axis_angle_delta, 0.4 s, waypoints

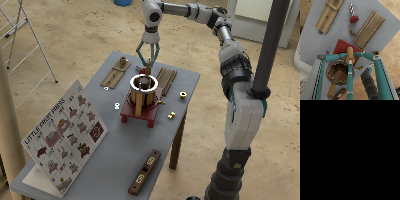R 401 -460 205, -1 -1 -100, -97 24 1, 22, tips 0 -17 199, 16 9 199, -15 8 199. Base. Camera 417 1144 1378, -2 -75 -66, -100 -4 7

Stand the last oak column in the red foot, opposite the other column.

position: 0.1 0.0 -2.7; rotation: 0.31 -0.95 0.01 0.2; gripper: 2.4; thumb: 0.0 -0.1 0.0; index: 0.1 0.1 0.0; middle: -0.1 0.0 0.0
base: 0.0 0.0 0.0
